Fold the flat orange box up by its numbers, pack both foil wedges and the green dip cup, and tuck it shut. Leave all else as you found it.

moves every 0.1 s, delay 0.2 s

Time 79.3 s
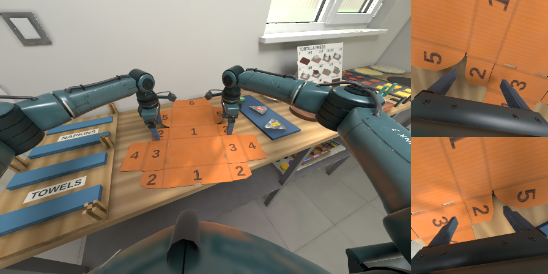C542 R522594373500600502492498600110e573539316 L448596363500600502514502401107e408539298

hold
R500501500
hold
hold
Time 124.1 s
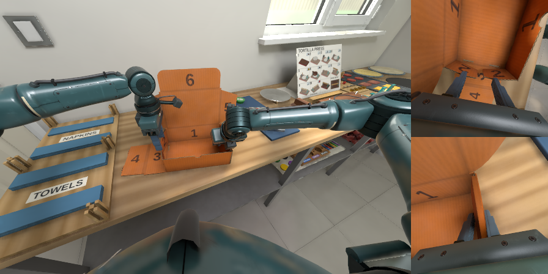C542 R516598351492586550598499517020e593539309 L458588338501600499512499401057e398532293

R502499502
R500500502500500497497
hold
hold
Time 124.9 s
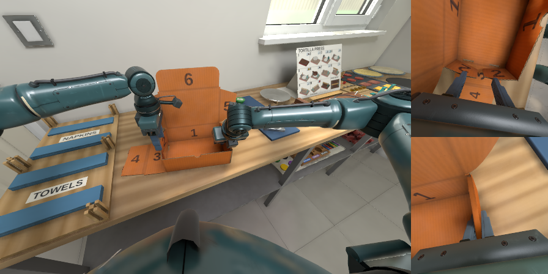C542 R517598351493586550599498516009e593538309 L458588338500600499512499401057e398532293

R500528501
R500527501
hold
hold
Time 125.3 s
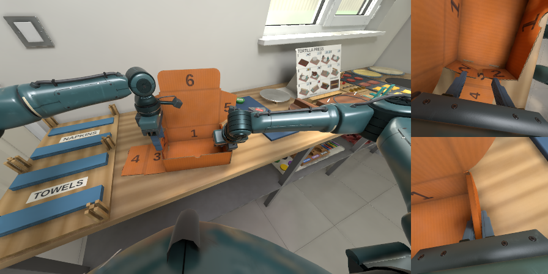C541 R517600352492585551599499516010e594541309 L458588339500600500512500401057e398532293

R499510501498499499518
R499496500496499499500e500492500 L499515501e501507501
R500474498491499499500e499480500 L498503498499498500500e498500498
R500452496485498498517 L495490495499492500500
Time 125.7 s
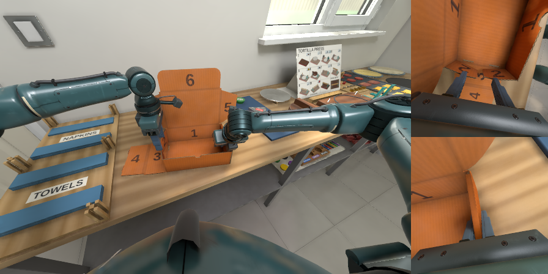C542 R517599350492587548599499517019e594539309 L458587338500600499512499401056e398531293

R494449491479485492500 L485486494500475500500
R486457488476470488500 L474488495500457500497
R475473490480459491500 L467497496499448499500e478494481
R465487492486455496500 L467501496499447498500
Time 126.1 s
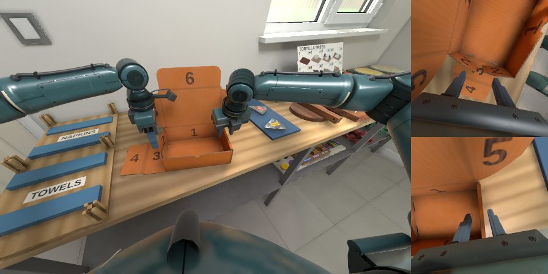C542 R515579346494598521592497539036e588527310 L452583336500600499545499411056e393529288

R455496491491452501500 L467508495499447497500
R446499491494452505500 L465519494498447495500
R440501491499454511500e464510510 L463533495498447493500
R438502491504457515500 L466538495498450493500
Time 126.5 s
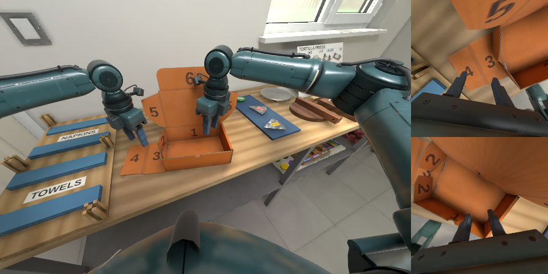C542 R496575342487599500547506588036e573529315 L437586333505600500595495469056e383530279

R436503492507461518500 L479526496499469496500
R433506492506466519500 L492510499500489499500
R434513493504479519500e467524502 L500502501500498500500
R440519494501493516500e468521500
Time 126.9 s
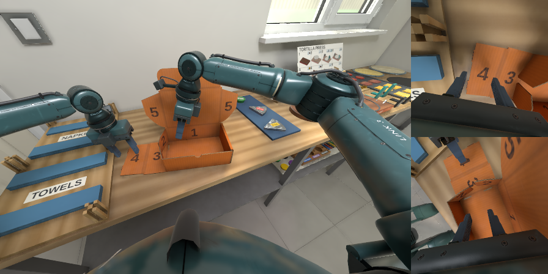C542 R469576338466594493489503599036e558536318 L428597332510599502598489516056e377536271

R463514497500500510500 Le501496501
R487506499500501504500 L500499500
R500501501
hold
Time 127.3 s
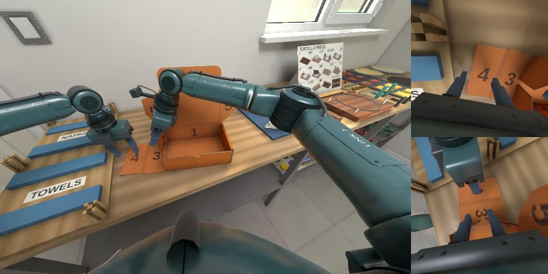C542 R452581337452587491483501598036e549541318 L428597332510599502598489517056e377535271

hold
hold
R500500500
L500501499
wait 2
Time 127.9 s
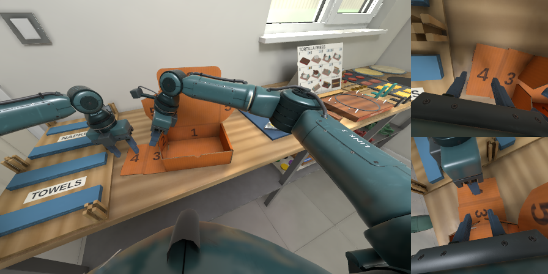C542 R452581337452587491483501599036e549541318 L428597332510599502598489516056e377535271

L500500500
hold
R496506499 L500505499500501502500
R489518498 L502516498499501505500
R489526498500500499500 L503523498499500506500
R497526500 L501524499499500506500
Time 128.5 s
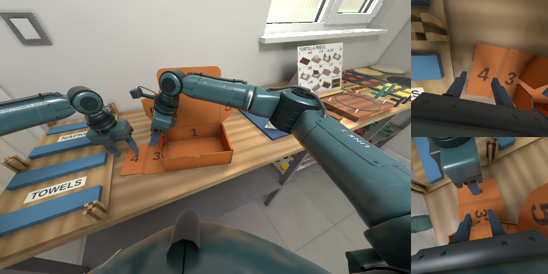C542 R451583337452587491483500599036e547543318 L428598331508600502598491516056e378535272

R510519502501500495500 L500518500499500504500
R526514504502500489500 L500511500
R532513507502500485500
R532517507502500485500
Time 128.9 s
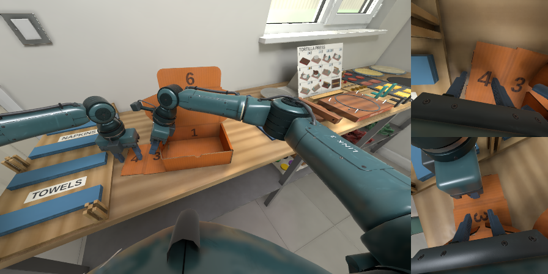C542 R452593337457590492483500599036e547546318 L428605332502600501599498516055e379537275

R524521505502500488500
R512526503501500493500
R504523502500500497500e496505500 L500510500500500499500
R501513501e498502500 L500509500501500494500
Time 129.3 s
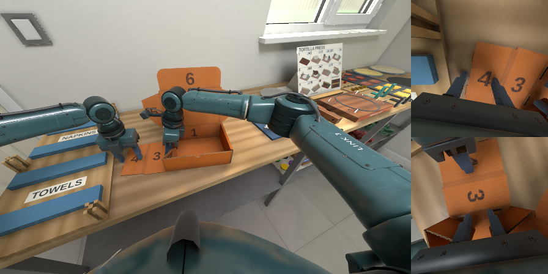C542 R463600339475597495483500599036e548546318 L428604332503600501599497516055e379537275

L502508501501500492500
L508509501
L510505502500500496500
L510497501500500493500
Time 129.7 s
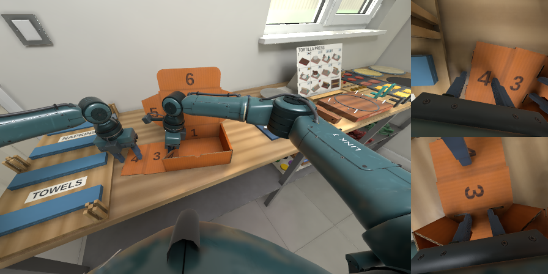C542 R464602339475597496483500599036e548545318 L428604332508600502598491516056e378538273

L509488501501500489500
L508477502502500486500
L513473502503501485500
L518472503503501485500
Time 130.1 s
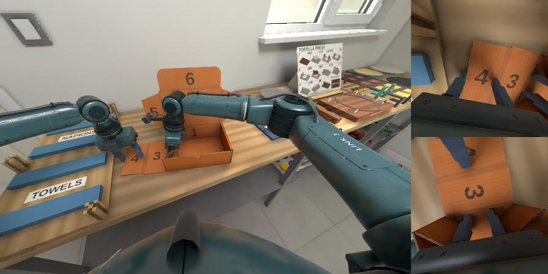C542 R464601339476597495483500599036e548545318 L430601332516599503597484516057e376538270

L522475504502500486500
L524481504501500488500
L510492502501501492500
L485506498500501496500e493501487
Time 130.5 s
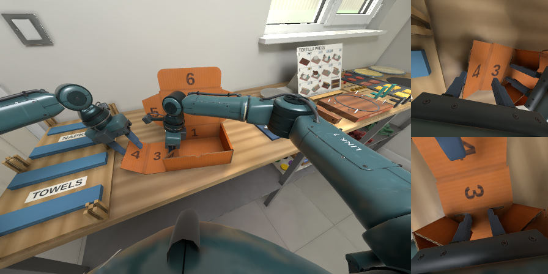C542 R464602339476597496483500599036e548545318 L436589333532594506593467515057e375537268

L471519497
L475528498500499499500
L487532499500499499500
L499527501501500497500
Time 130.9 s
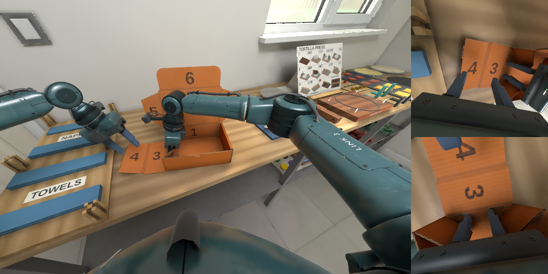C542 R464601339476597495483500599036e548545318 L430592332536593506592463514056e372538263

L507516503501500496500
L510505503500500495500
L511497503500500495500
L511490503501500496500
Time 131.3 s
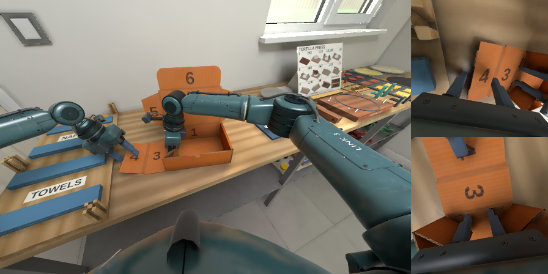C542 R464601339476597496483500599036e548545318 L429601331540592507590460515056e372541263

L509484503
L508483502500500498500
L509487502500501499472
L509491503
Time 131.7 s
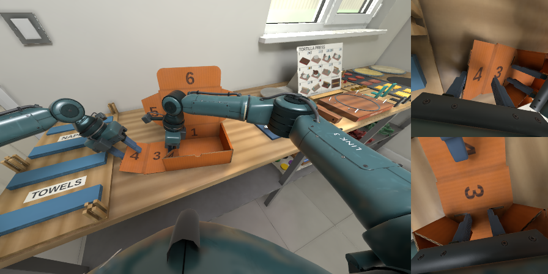C542 R464601339476597495483500599036e548545318 L433596332544590508589456514056e372540263

L508495503499500500460
L506500502499500501500
L505504502500500502476
L505506502500500502500
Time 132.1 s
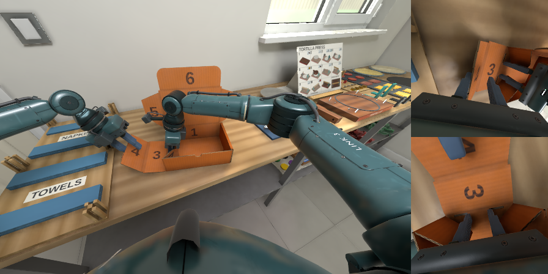C542 R464601339476597495483500599036e548545318 L436592332544590507589456514027e373540265

L503506502499500502500
hold
hold
L500501501
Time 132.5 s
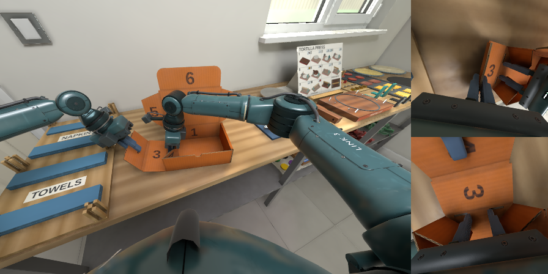C542 R464601339476597495483500599036e548545318 L438594333541591507590459514006e374540267

hold
hold
L500501501500500500497
hold
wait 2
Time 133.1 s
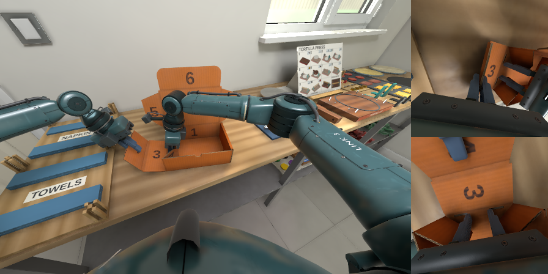C542 R464601339476597495483500599036e548545318 L438594333541591507590458514003e374540267

hold
L498501501500500500505
L499499501500500501500
L505488501499500504500e504488506
L511475501499500507500
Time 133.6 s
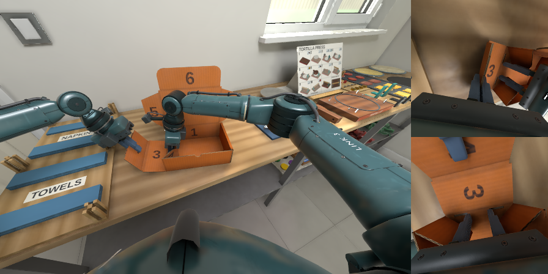C542 R464601339476597495483500599036e548545318 L438594333542591507590458514002e374540267

R501513502499501502500 L519471502498500509500
R501513502499502505500 L523475502498500510500
R502513503498502509500 L527480503498500510500
R501514502498501511500 L529485503498500509500
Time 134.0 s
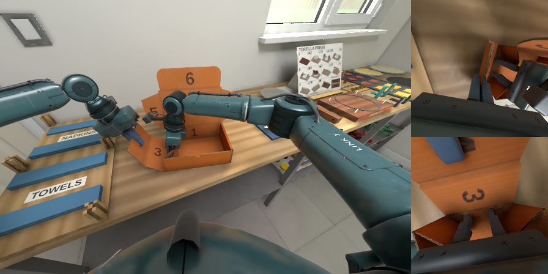C542 R464601339472596495483500599036e550546318 L445583334530595505594470515002e379532275

R501514502498501511500 L530491502499500507500
R501515502498501510500 L527496502499501505500
R501515502498501506500 L518502500
L508507499
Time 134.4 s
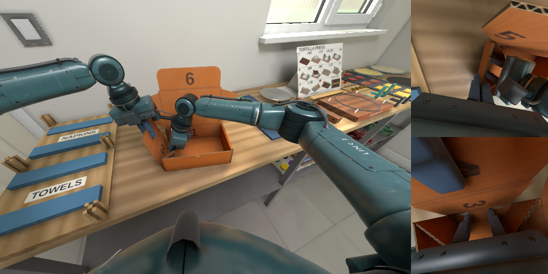C542 R464601339457590492483500599036e558551318 L456578336518598503597482516002e390527285

R501516502500501499500 L502508498500500499500
hold
hold
R502507502500501498490 L502508498500500500490
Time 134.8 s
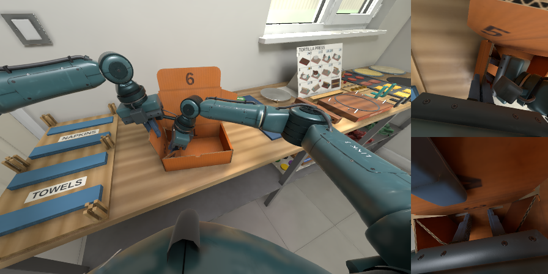C542 R464601339454588492483500599036e559552318 L458578336518598504597482516002e391527286

R507498503500501497490
R522493505501501494490
R536488506501501491474e518480501
R553492509502500485500
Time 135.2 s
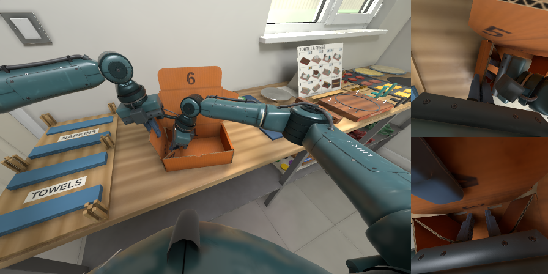C542 R468599340458590493484501599025e562550317 L458578336518598504597481516002e391527285

R562500510503500482500
R549514508502500485500
R529524505501500490500
R511519502500500495500 L500508499
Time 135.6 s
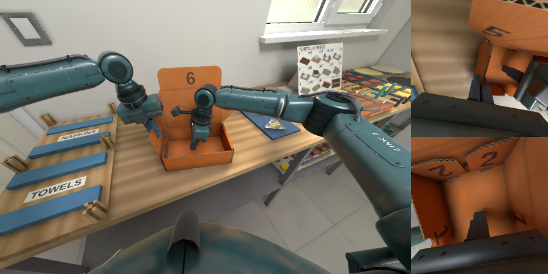C542 R490599343478598496485500599000e571543316 L458578336518598504597482516002e391527285

R506513501500500497500 L500507499499500500528
L499503499
L497496500500500500540e497495496
L489482502501501498532
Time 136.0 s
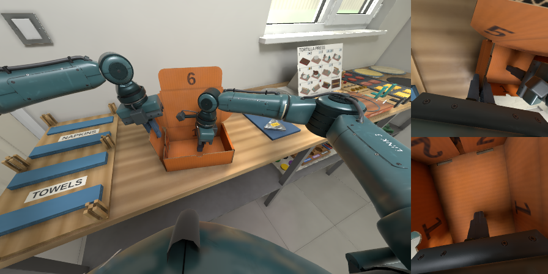C542 R492601344481598497484500599000e572544317 L458578335518598503597482516014e391527286

L479474502501501495500
L459479499501501491500
L441490494501500488500
L437507492502500485500e461520449
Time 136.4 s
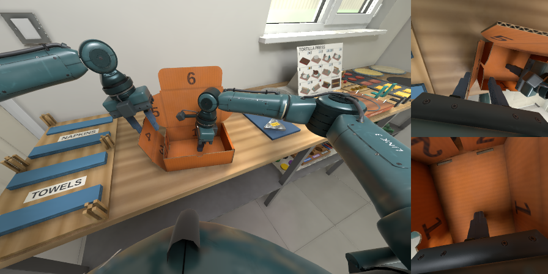C542 R492601344481598497484500599000e572544317 L448570335525597504596475514046e384526278

L445519493502500484500e469522452
L467517497502500490500e483514470
L488508500501500496500
hold
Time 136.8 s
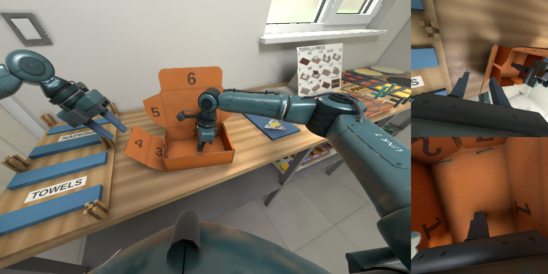C542 R493602344482598497484500599000e572544317 L426575332544589507588455513046e371534260

hold
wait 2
L501501502
L502501503
hold
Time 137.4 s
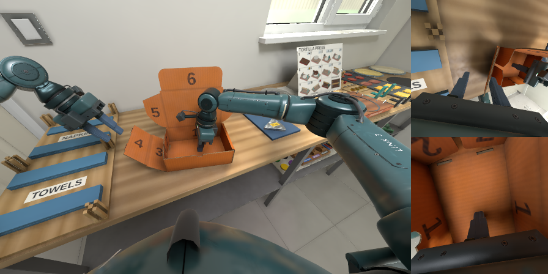C542 R492601344482598497484500599000e572544317 L426575332544589507588455513046e371534260

hold
hold
L499510501500500498500
L499520501500500497500
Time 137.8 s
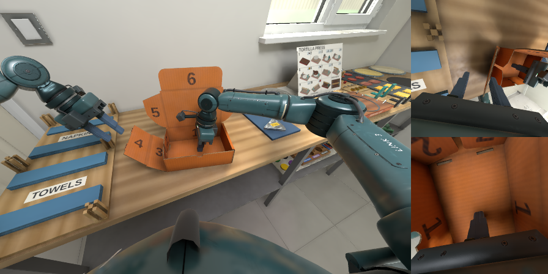C542 R492601344482598497484500599000e572544317 L427575332544589507588455513046e371534260

L502526501500500497500
L507525502500500497500
L517513503500500499500
L526498505499500502500
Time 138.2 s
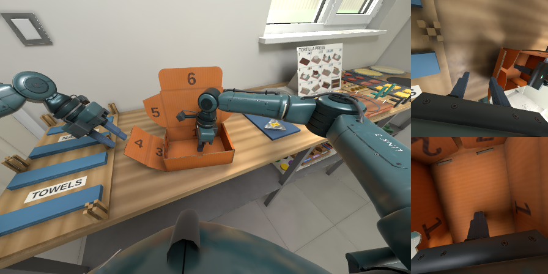C542 R493601344482598497484500599000e572544317 L428584332548587508586451513046e371538259

L532491506499500504500
L533493506499500503506
L532495506500500503500e512492520
L532497506500500503505e513491520
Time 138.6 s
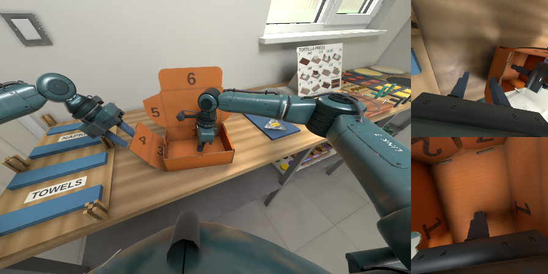C542 R492601344482598497484500599000e572544317 L440582334545589507588454513050e374537267

L533500506e514494520
L534502506
L533505506499500501500
L531509505499500503500
